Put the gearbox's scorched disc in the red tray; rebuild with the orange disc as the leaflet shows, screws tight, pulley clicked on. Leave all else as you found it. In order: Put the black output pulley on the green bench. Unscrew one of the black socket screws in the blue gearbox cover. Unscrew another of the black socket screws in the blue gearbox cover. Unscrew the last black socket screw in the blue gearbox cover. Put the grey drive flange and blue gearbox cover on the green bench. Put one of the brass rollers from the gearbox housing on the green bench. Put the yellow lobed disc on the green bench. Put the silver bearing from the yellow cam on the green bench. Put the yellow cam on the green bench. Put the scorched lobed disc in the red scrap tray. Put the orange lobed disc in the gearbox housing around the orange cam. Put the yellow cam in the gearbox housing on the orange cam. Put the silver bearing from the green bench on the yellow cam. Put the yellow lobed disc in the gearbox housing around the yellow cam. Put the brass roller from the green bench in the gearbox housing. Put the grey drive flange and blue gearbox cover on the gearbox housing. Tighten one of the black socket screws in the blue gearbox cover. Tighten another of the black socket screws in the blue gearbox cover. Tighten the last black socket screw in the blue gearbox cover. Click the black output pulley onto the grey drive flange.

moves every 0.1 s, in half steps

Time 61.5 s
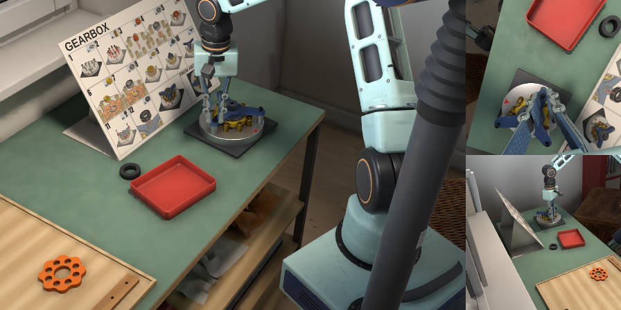C539 R500704537500600500400500495015e559591488

R500500500500572500500
R500500500500604500500
R500500500500616500500
R500500500500616500500
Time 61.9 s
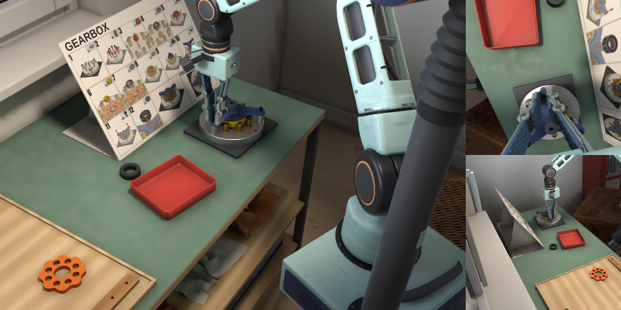C539 R500704537500600500418500557015e555589485

R500498500500614500500
R500500500500614500500
R500500500500614500500
R500500500500616500500
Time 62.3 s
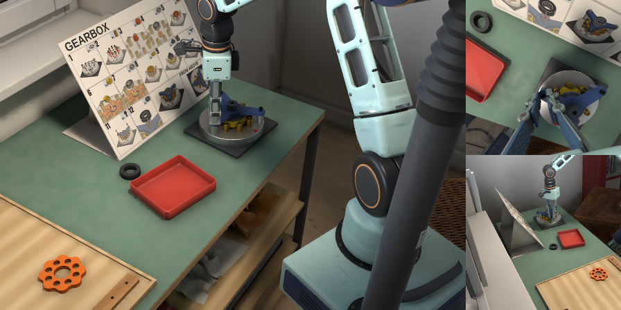C539 R500704537500600500502500600015e549587480

R500500500500614500500
R500500500500616500500
R500500500498616500500
R498500500498616500500
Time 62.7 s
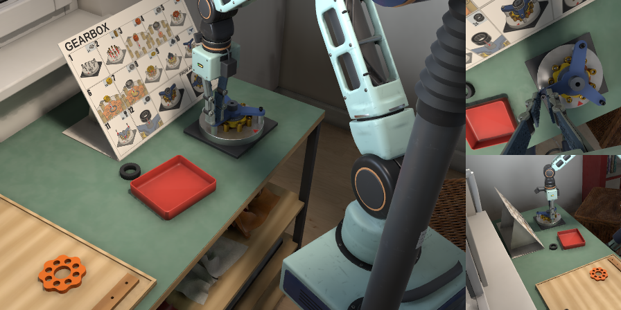C539 R500704537500600500578500562015e543586476

R500500500500614500500
R500500500500614500500
R500500500500616500500
R500500500500614500500
